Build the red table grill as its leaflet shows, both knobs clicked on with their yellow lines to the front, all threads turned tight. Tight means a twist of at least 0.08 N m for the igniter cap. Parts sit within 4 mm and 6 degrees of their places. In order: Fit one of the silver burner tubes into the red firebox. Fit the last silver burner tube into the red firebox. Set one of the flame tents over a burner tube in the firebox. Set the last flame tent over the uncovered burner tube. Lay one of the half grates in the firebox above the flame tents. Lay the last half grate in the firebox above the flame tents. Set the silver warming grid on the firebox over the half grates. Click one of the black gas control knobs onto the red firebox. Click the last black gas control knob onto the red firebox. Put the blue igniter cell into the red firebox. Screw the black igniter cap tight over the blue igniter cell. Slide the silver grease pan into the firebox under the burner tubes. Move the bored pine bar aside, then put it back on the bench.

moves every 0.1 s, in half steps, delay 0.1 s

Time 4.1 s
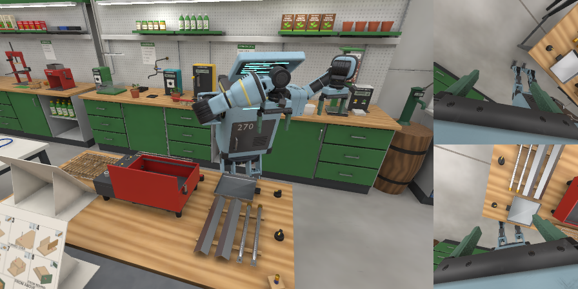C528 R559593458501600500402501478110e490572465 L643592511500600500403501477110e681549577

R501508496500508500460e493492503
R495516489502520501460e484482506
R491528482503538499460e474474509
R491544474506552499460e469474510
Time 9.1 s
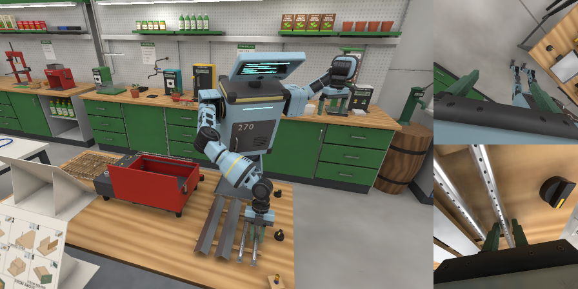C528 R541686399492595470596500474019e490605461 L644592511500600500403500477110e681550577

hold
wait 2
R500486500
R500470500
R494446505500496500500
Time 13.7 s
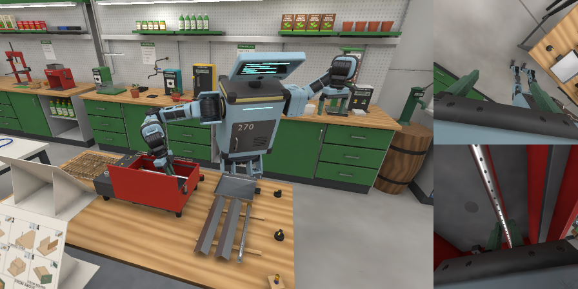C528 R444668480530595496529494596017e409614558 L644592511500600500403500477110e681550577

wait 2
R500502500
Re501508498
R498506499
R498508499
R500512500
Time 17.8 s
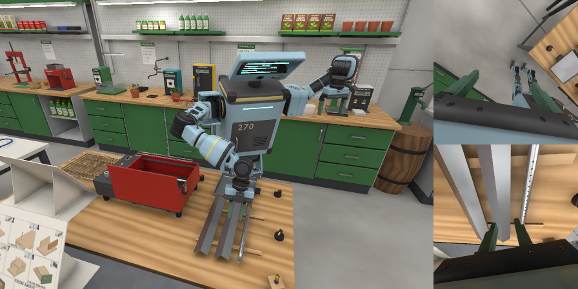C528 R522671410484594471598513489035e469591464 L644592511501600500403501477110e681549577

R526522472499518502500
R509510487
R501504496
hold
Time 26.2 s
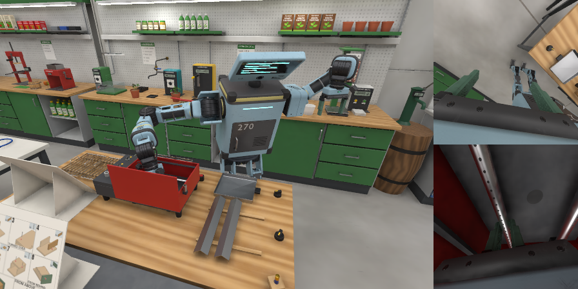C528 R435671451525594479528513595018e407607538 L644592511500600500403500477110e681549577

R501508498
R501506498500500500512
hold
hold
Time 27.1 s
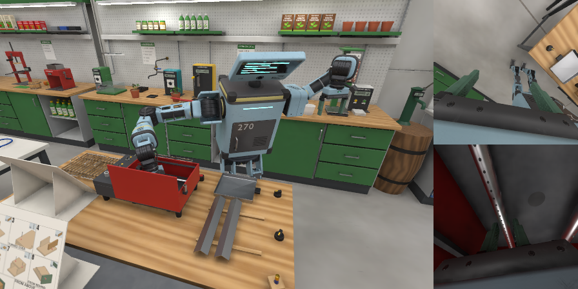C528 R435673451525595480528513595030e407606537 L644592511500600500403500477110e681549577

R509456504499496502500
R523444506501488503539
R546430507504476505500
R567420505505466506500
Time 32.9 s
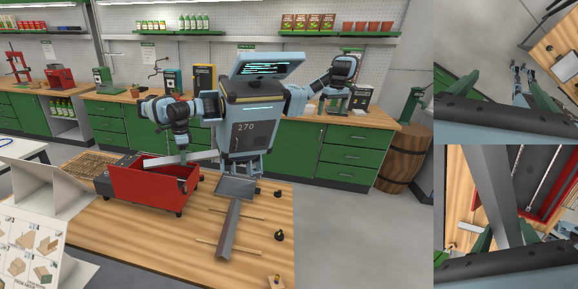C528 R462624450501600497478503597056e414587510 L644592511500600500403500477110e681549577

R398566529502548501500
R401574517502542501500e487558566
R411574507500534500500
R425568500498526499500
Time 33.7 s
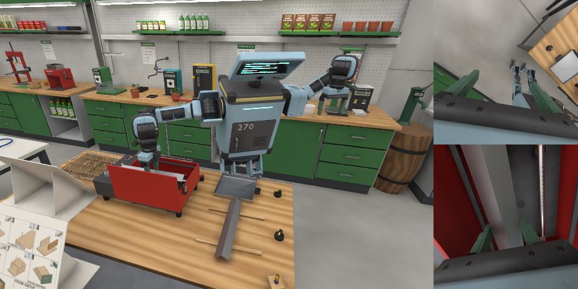C528 R427649456500600497528503596056e408606532 L643592511500600500403500477110e681549577

hold
hold
R500502500
R498508499502500501500
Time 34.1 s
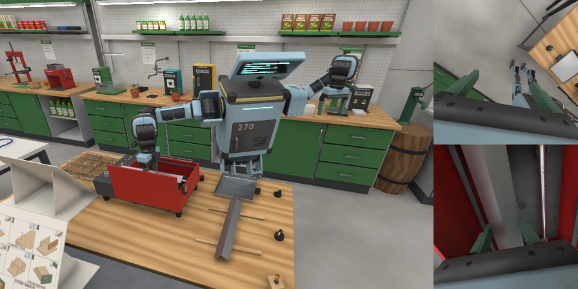C528 R426649456500600497529503596056e408606532 L644592511500600500403500477110e681549577

R497518498
R498528496
R498538496
R498542496
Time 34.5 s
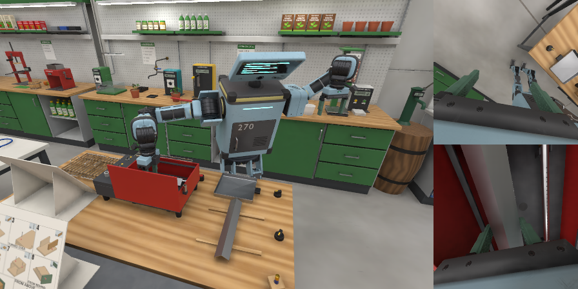C528 R426653456499600497529503596056e408605532 L644592511500600500403500477110e681549577

R499538497
R499534497
R499522497
R501512498
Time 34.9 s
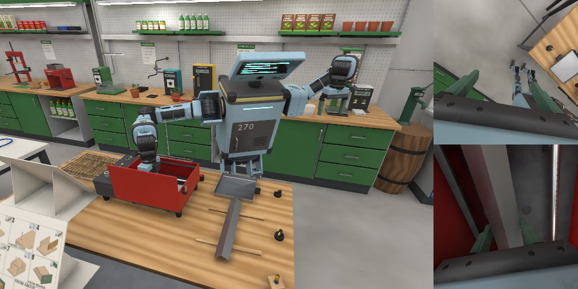C528 R425662455499600497529503596056e408605531 L644592511500600500403500477110e681549577

R500506500
R500502500
hold
hold
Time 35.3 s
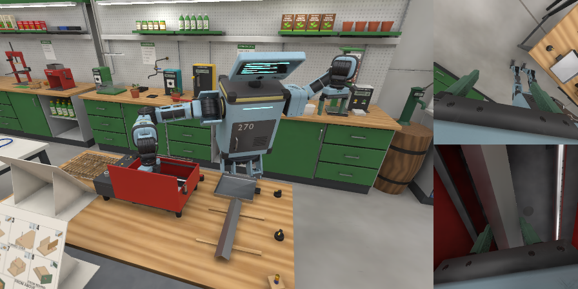C528 R425664454499600497529503596056e408605531 L644592511500600500403500477110e681549577

R500500500
R500502500
R500506500
R500508500
R500510500
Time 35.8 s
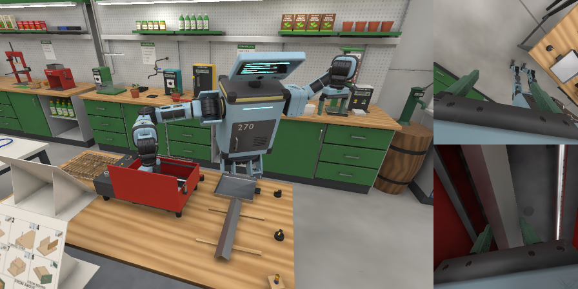C528 R425665454499600497529503596056e408604531 L644592511500600500403500477110e681549577

R500510500
R500506500
R500504500500500500510
R500502500500500500507
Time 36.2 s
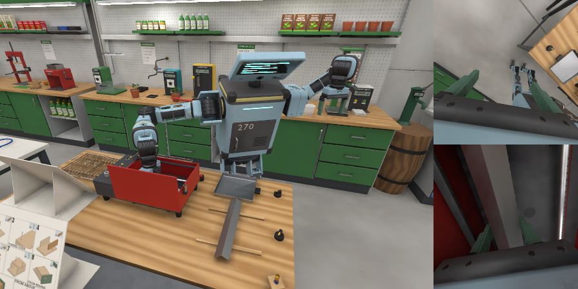C528 R425667454499600497529503596056e408604531 L644592511500600500403500477110e681549577

hold
hold
hold
hold
R500486500
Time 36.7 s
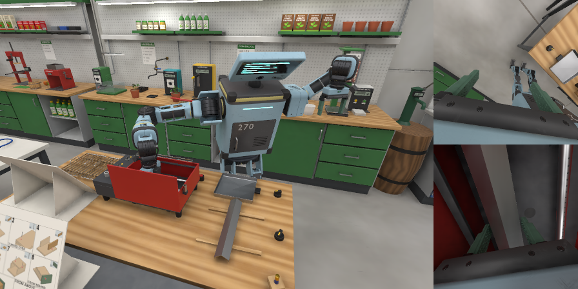C528 R425667454499600497529503596063e408604531 L644592511500600500403500477110e681549577

R500468500
R503450499
R512440501500496500506
R540432498502484501500
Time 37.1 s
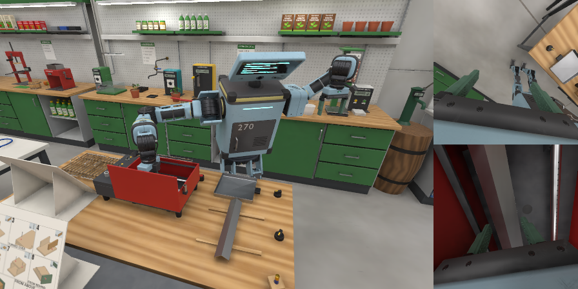C528 R426659454499600497529503596063e408604531 L644592511500600500403500477110e681549577

R571430495502472501500
R597438486502462501500
R611454476503454499500
R616472465503448499500
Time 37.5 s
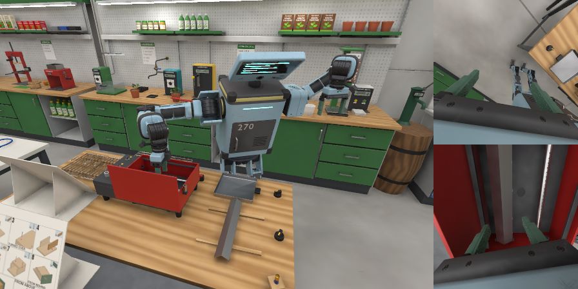C528 R442645452499600498506503600069e409600525 L644592511500600500403500477110e681549577

R617490456501446498500
R614508450501444498500e545448405
R612522446503444499500
R607532442500444500500
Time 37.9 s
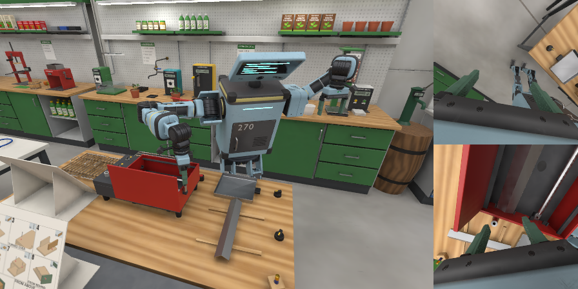C528 R467644443500600499465501594069e417589505 L644592511500600500403501477110e681549576

R604544440500444500500
R598554441501444498500
R594562443501444498500
R590570445498446499500
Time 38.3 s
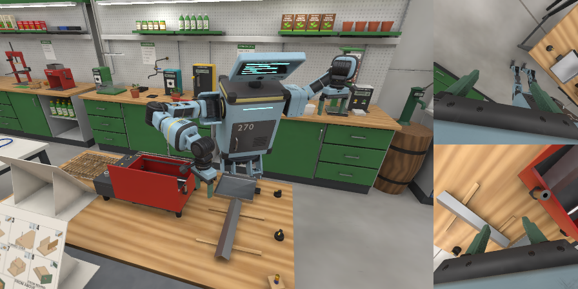C528 R490654430500600501430499571069e433584485 L644592511500600500403501477110e681550576

R588572446498446499500
R581570449500450500500
R571566456500454500500e585532456
R551548467497466501500
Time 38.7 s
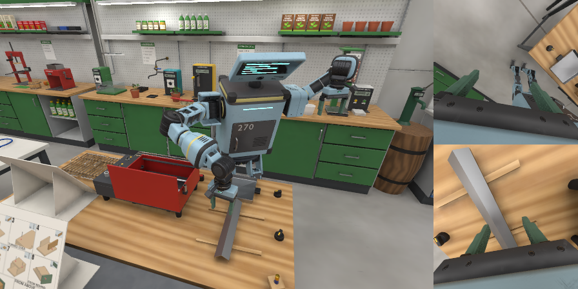C528 R509670420499600501408499539069e452590470 L644592511500600500403500477110e681550576

R529528479497480501500
R511518491498490499500
hold
hold
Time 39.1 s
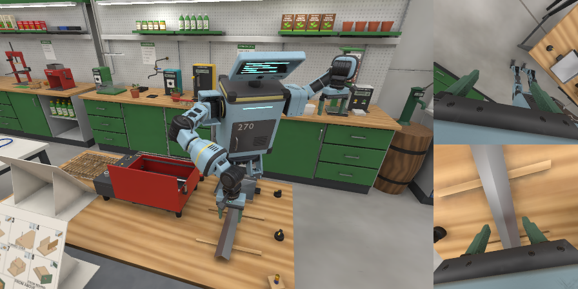C528 R515675416499600500403499526069e462594466 L644592511500600500403500477110e681549577

hold
hold
hold
R501506498
R501516498
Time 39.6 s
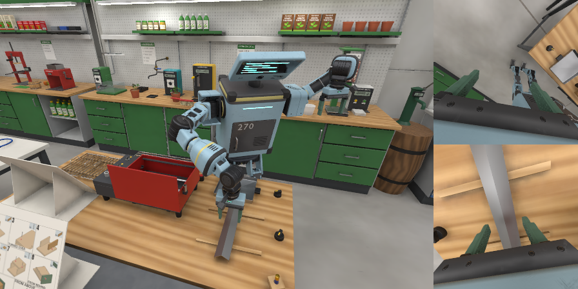C528 R515675416500600500403500526069e462594466 L644592511500600500403500477110e681549577

R501528498
R501536498498500499500
R503540499
R503538499
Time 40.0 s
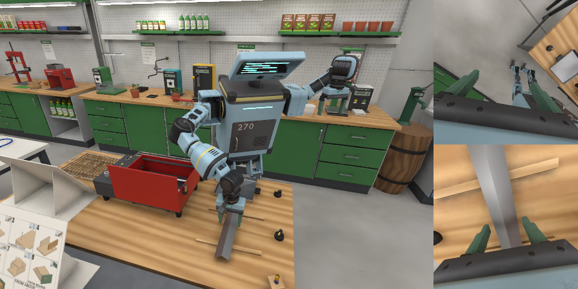C528 R515682416500600499403500526069e463597466 L644592511500600500403500477110e681549577

R500530500
R500520500
R500510500
hold
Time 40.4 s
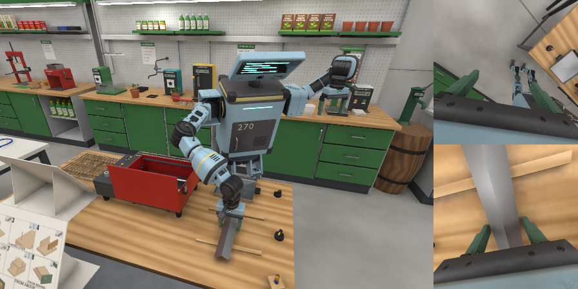C528 R516687416500600499403500526069e465601465 L644592511500600500403500477110e681549577

hold
R500500500500502500474
hold
R500500500500500500500
hold
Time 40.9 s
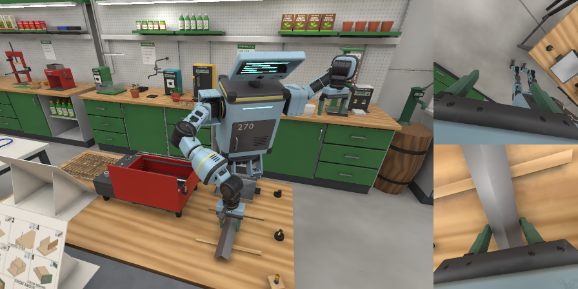C528 R515688416500600499404500527056e465601465 L644592511500600500403500477110e681549577

hold
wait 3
R500488500
R500470500
R499448502500506500500
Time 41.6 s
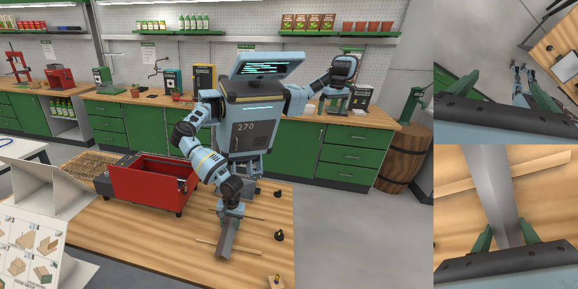C528 R515686416500600499404500526056e464601465 L644592511500600500403500477110e681549577

R497430508500518500500
R493414517500538500500e472448510
R489408527500556500500e465442515
R487414533500564500500e465448520
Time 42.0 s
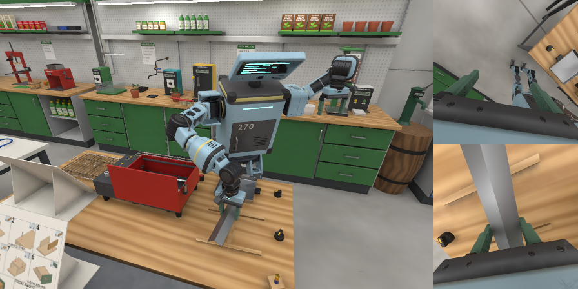C528 R514670418500600499411501546056e460592467 L644592511500600500403500477110e681549577

R486418531500568500500e468454522
R485430533503568499500e471462521
R485440533503568499500e471468521
R485448533500568500500e470472523
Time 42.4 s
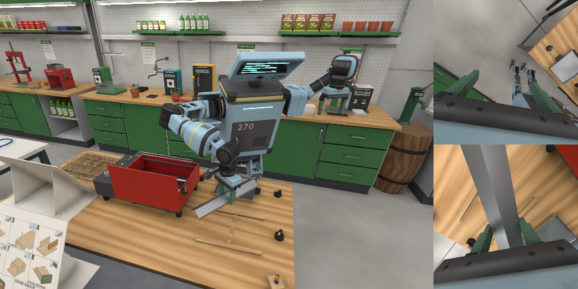C528 R511654425500600499444501583056e452582471 L644592511500600500403500477110e681549577

R482452534500568500500e469474525
R476460535500568500500e469480525
R476468535500566500500e468484526
R474478531500562500500e468488526
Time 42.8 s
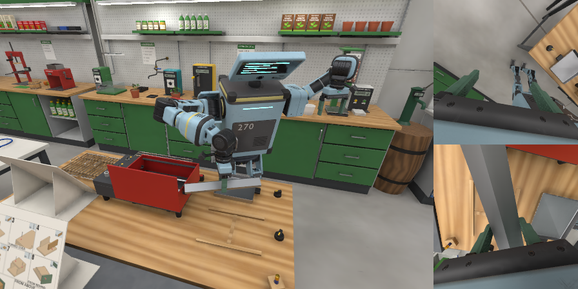C528 R507644432500600499493501600056e446577477 L644592511500600500403500477110e681549577

R474486528501554498500e473494522
R478494521503540499500
R485494511500524500500
R494498505500510500500
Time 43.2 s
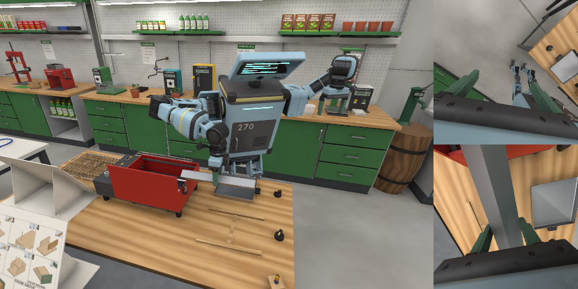C528 R502641438500600500528500596056e439575482 L643592511500600500403500477110e681549577

hold
R500498500
hold
B499499500
R500500500 B496497500
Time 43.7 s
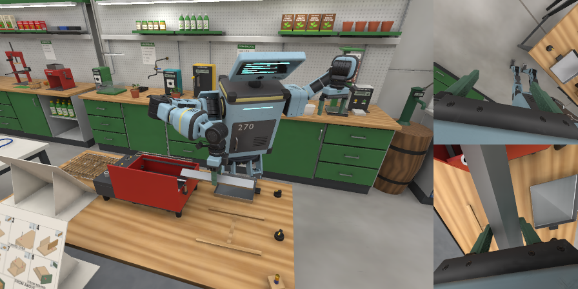C528 R501641438500600499530500595056e438576482 L644592511500600500403500477110e681549577

B491493500
B484488500
B477483500
B470478501
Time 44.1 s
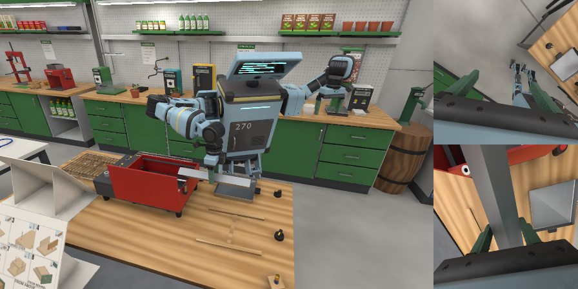C528 R497642442500600500530500595056e435576485 L639592514500600500403500477110e678549580

B465474501
B461470501
B457468501
B454466501
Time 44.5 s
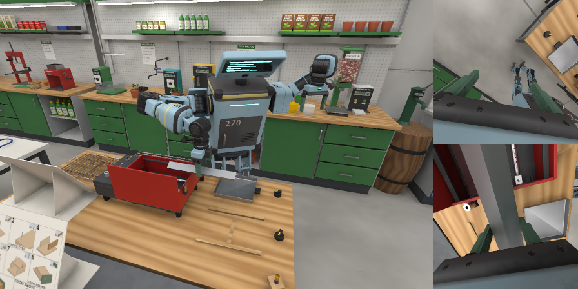C528 R482641455500600499530500595056e421576497 L624592528500600500403500477110e664549592

B451464501
B450463501
B450463501
B452464501
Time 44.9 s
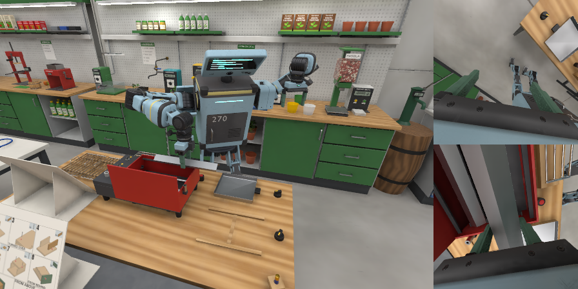C528 R462641472500600499530500596056e401576513 L604592545500600500403500476110e644549609

B453465501
B456467501
B459469501
B463472501
